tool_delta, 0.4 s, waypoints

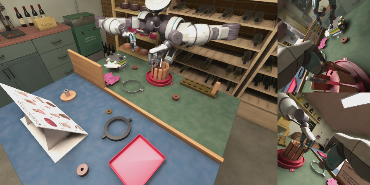R -34 466 1041, 23 71 -67, 22 -71 -67, 24, tips 21 27 153, 22 89 154, 8 54 93. L 114 540 907, -13 95 -27, 99 13 1, 2, tips 22 -42 153, 25 -71 155, 9 -56 79. Base. Camera 660, 1 67 74, 100 -1 0

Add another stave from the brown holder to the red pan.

R500500500500500500499t500500500i500500500m500500500 L474498427500499498509t500505501i499492500m500501509 B500500500
